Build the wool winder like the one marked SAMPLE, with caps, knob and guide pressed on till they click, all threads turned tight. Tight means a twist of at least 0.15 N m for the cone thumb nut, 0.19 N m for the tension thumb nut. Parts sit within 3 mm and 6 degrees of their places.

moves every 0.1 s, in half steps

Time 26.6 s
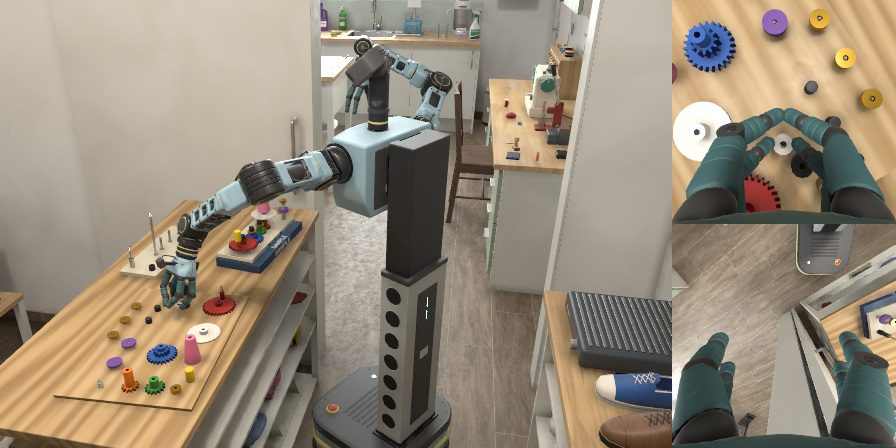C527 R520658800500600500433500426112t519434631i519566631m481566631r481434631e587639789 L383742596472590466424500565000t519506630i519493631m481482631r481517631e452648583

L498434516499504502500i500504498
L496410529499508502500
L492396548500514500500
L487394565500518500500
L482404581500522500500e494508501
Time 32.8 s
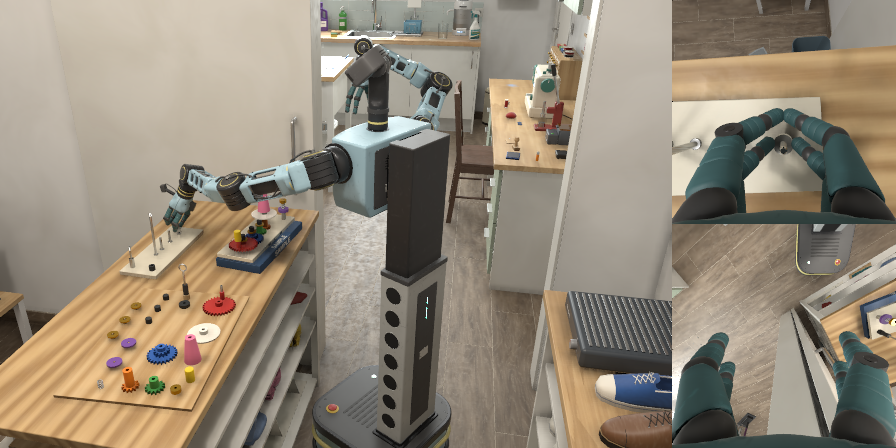C527 R521658801500600500433500426112t519434631i519566631m481566631r481434631e587639789 L351744725458590512528500596000t519506630i519493630m481482631r481517631e422685658

L502516497
hold
hold
hold
L501500498
hold
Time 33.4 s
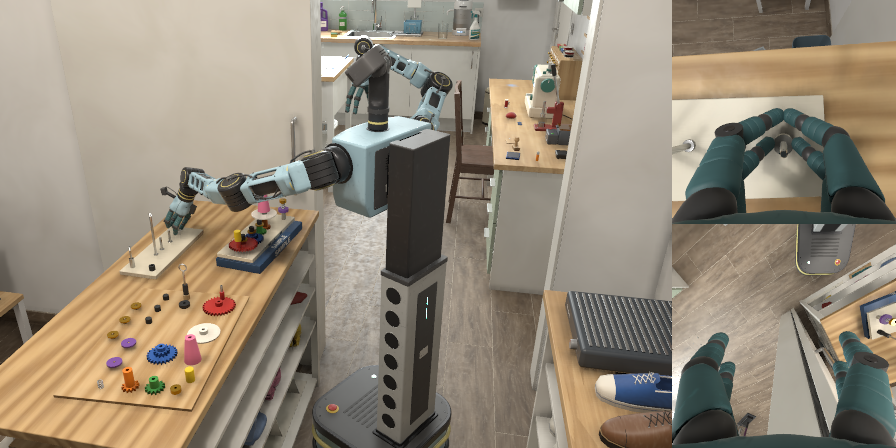C527 R521658801500600500433500426112t519434631i519566631m481566631r481434631e587639789 L351747725458590512528501596000t519506630i519493630m481482631r481517631e422686659

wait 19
Li500504499
hold
hold
hold
hold
hold
Lt500502500i500500499m500504499r500497499
L501500498500502500500t500513502i500488501m500496500r500505500
Lt500524501i500477501m500488500r500513500
L501498498500500500500t500524500i500475501m500486500r500515500
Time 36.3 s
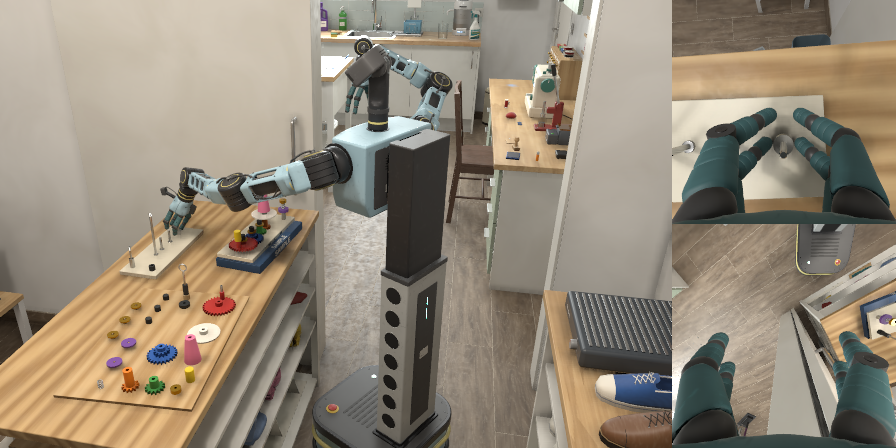C527 R521658801500600500433500426112t519434631i519566631m481566631r481434631e587639789 L351747725458590512529501596025t519522632i519480632m481476631r481523631e423686659

L502492497
L506482495
L511470488502498501500t500502500i500497500
L517460480502496501500
L522452459500492500500
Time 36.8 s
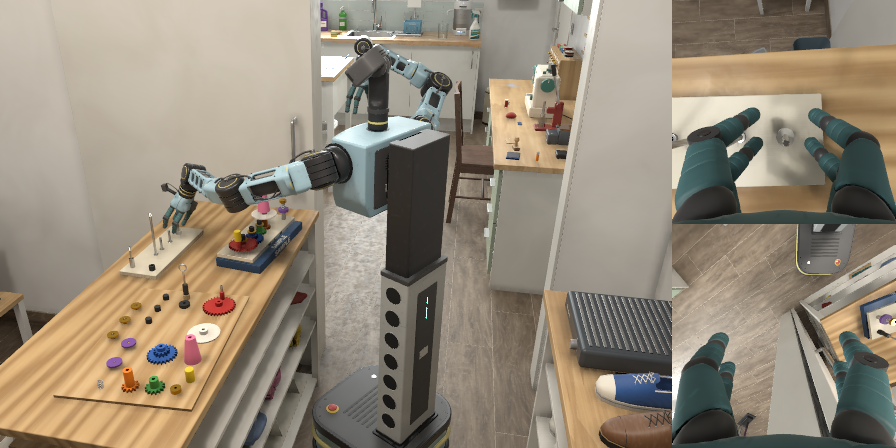C527 R521658801500600500433500426112t519434631i519566631m481566631r481434631e587639789 L353742723457589512527500596049t519533631i519467632m481468631r481532631e421685655

L526448437500488500500
L525450412500482500500
L522454392502476501500
L521462377500472503500
L522470369499470502500
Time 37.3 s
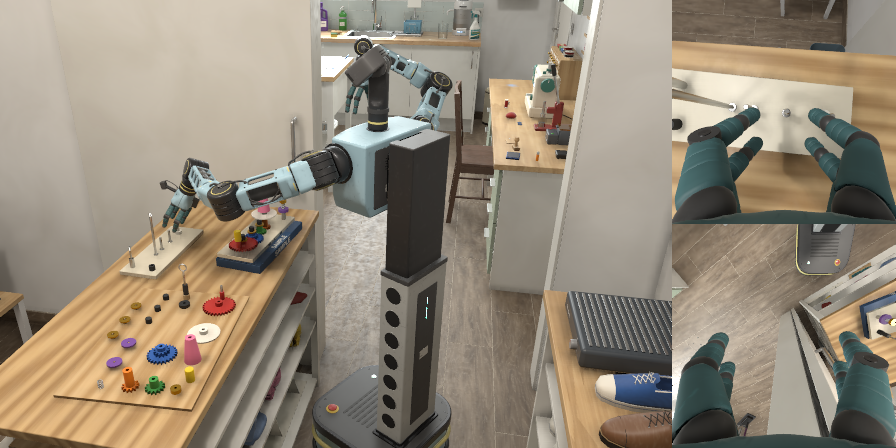C527 R521658800500600500433500426112t519434631i519566631m481566631r481434631e587639789 L358733704454589506513500599049t519533631i519467632m481468631r481532631e419683635

L521474367499470502500
L520476365500470500500
L520476365500468500500
L521478364500468500500
L523478365499468502500
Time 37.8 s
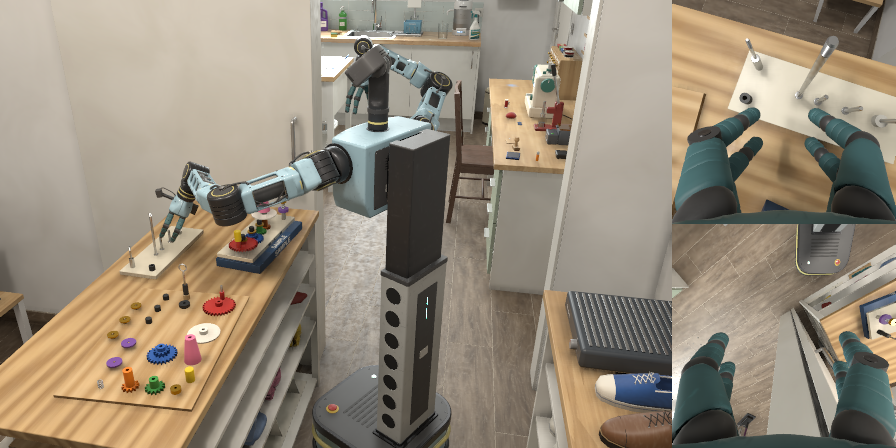C527 R521658800500600500433500426112t519434631i519566631m481566631r481434631e587639789 L362728676453588496491499600049t519533631i519467632m481468631r481532631e424676613

L523478365499468502500
L523476365497468500500
L523476365497468500500
L520476365499468502500
L521478367499468502500
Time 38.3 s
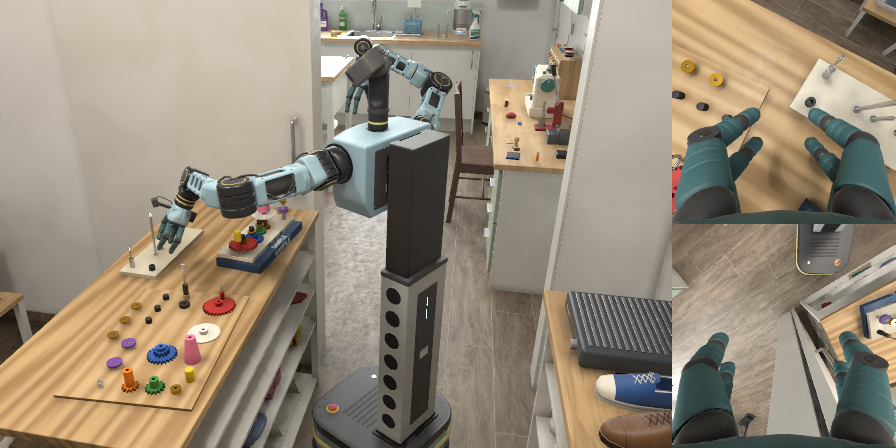C527 R521658800500600500433500426112t519434631i519566631m481566631r481434631e587639789 L366723648454587485469500595049t519533631i519467632m481468631r481532631e434663595

L521478367499468502500
L523482365497468500500
L523488365497470500500
L523494368499470502500
L523504368499468502500
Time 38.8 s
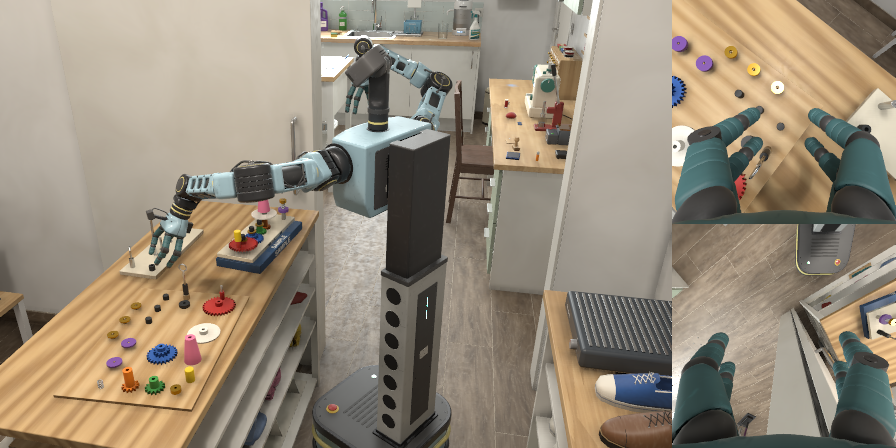C527 R521658800500600500433500426112t519434631i519566631m481566631r481434631e587639789 L371721620457587474449500586049t519533631i519467632m481468631r481532631e447649586

L523512368499468502500
L523518368497468500500
L525518369497470500500
L525518369497470500500e534482488
L525520369499470502500
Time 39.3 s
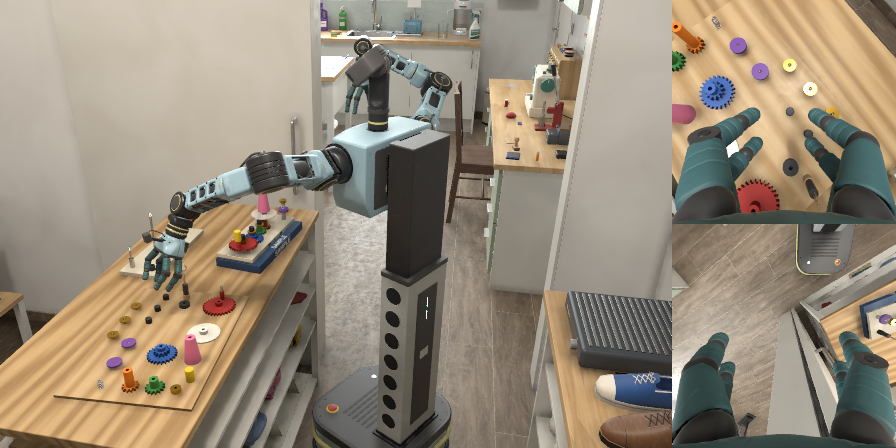C527 R520658800500600500433500426112t519434631i519566631m481566631r481434631e587639789 L375725592463586465431501573049t519533631i519467632m481468631r481532631e456642583

L523520371499468502500
L523522371499468502500
L524526373496470502500
L522530379496472502500
L520534395497476500500
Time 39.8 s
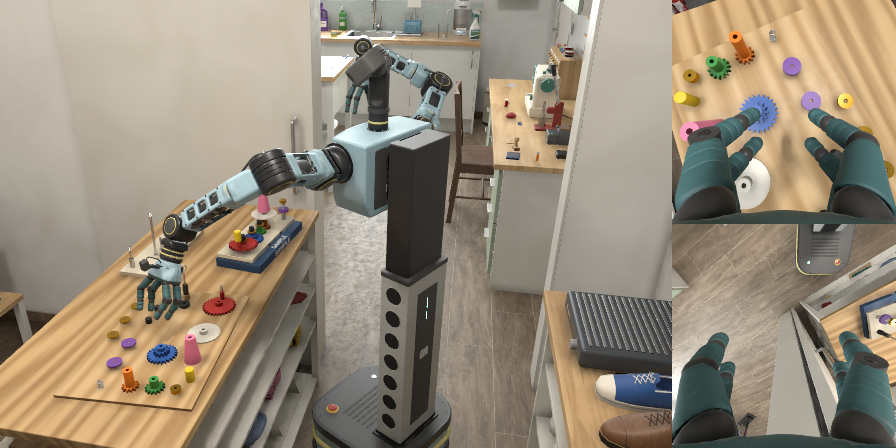C527 R520658800500600500433500426112t519434631i519566631m481566631r481434631e587639789 L380731566471585457417500556049t519533631i519467632m481468631r481532631e459641581

L517534413497480500500
L512528437497486500500
L509518457499490502500
L507510478
hold
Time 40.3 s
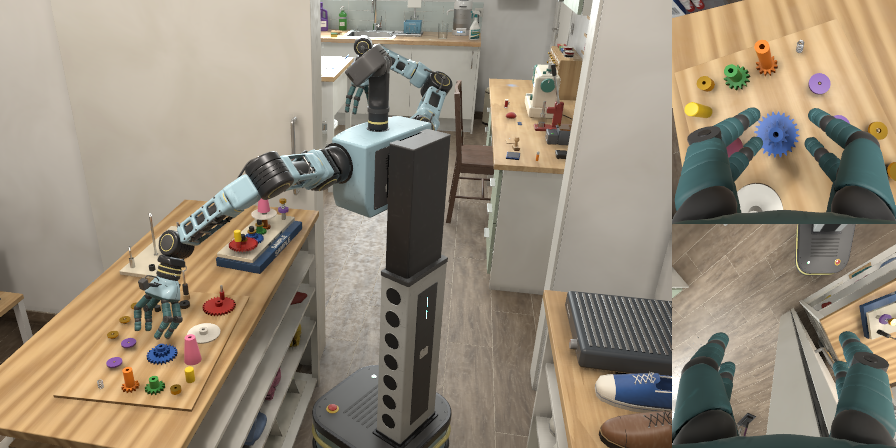C527 R520658800500600500433500426112t519434631i519566631m481566631r481434631e587639789 L382736555474585454413500549049t519533631i519467632m481468631r481532631e457643582

hold
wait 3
L503498502
hold
hold
hold
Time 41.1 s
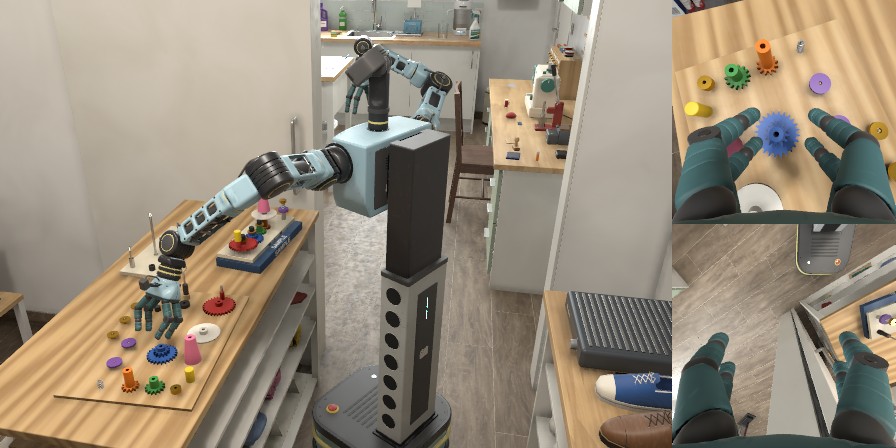C527 R520658800500600500433500426112t519434631i519566631m481566631r481434631e587639789 L382736555474585454412500548049t519533631i519467632m481468631r481532631e457643582

L505506494t500495500i500505500m500505500r500495500
L508516486
L510532480t500495500i500506500m500505500r500495500
L509542482t500495500i500506500m500505500r500495500e487520501
L507540488t500495500i500506500m500506500r500495500e488524499
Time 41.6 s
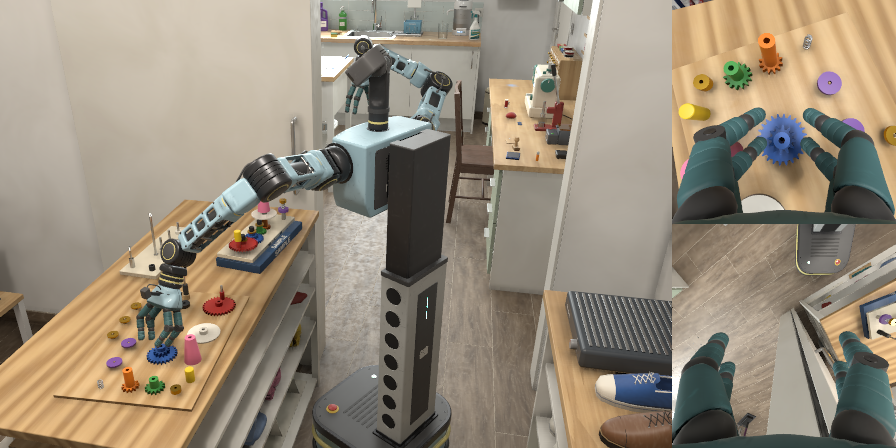C527 R520658800500600500433500426112t519434631i519566631m481566631r481434631e587639789 L383741552475585454413500548036t519526631i519474632m481473631r481527631e456645582

L505530494t500495500i500506500r500495500
L504518498t500495500i500506500m500506500r500495500
Lt500495500i500506500m500506500r500495500
L503500500500498500500t500495500i500506500m500506500r500495500
Lt500495500i500506500m500506500r500495500
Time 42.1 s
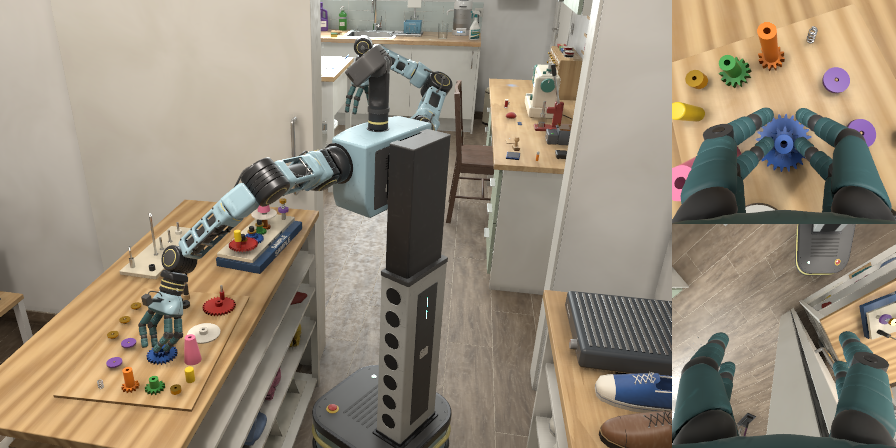C527 R520658800500600500433500426112t519434631i519566631m481566631r481434631e587639789 L383745551475585453412500548020t519519631i519482632m481481631r481520631e455647582

Lt500495500i500506500m500506500r500495500
Lt500495500i500506500m500501500r500498500
Lt500495500i500506499r500500499
Lt500495500i500506499r500500499
Lt500495500i500506499
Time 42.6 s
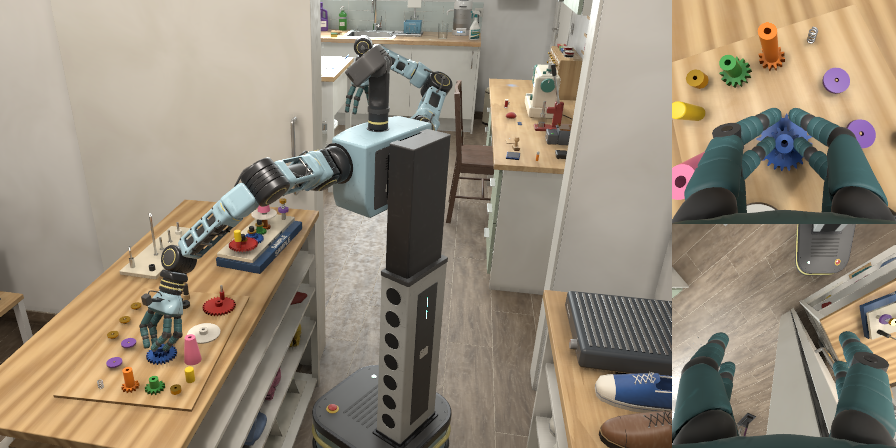C527 R520658800500600500433500426112t519434631i519566631m481566631r481434631e587639789 L383744551475585453412500548005t519511631i519490631m481483632r481519631e455647582

Lt500495500i500505500
Lt500495500i500504500
Lt500495500i500503500
Lt500498499i500503498m500506498r500496499
Lt500495497i500509495m500512496r500490497
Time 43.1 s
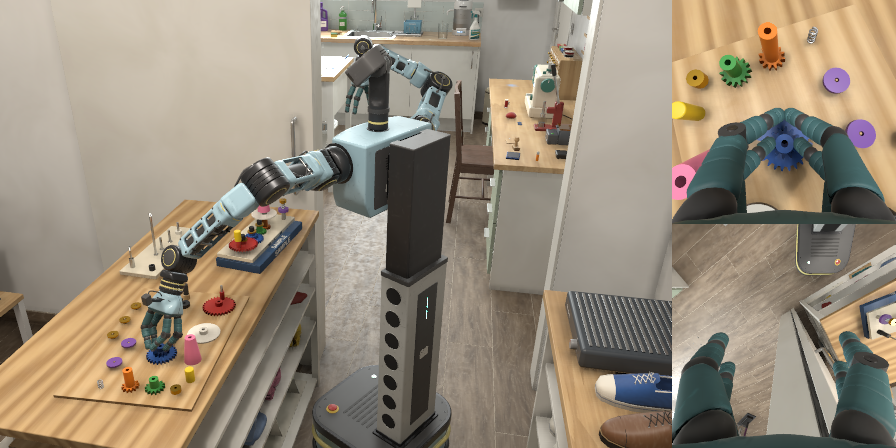C527 R520658800500600500433500426112t519434631i519566631m481566631r481434631e587639789 L383744551475585453412500548000t519507631i519494631m481484631r481518631e455647582

L503492500t500499498i500504498m500506498r500495499
L503484500
L503472500
L503464500
L503466500
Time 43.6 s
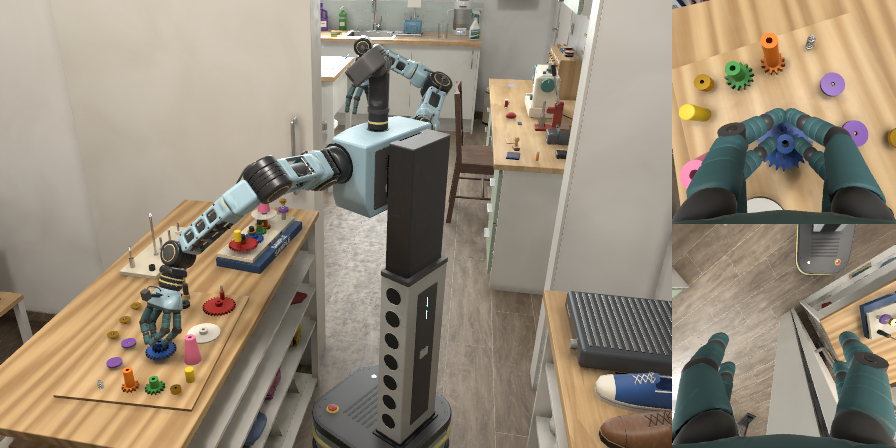C527 R520658800500600500433500426112t519434631i519566631m481566631r481434631e587639789 L383740551475585453412500548000t519508630i519494630m481485631r481519631e456646581

L502472501
L503482500
hold
hold
hold
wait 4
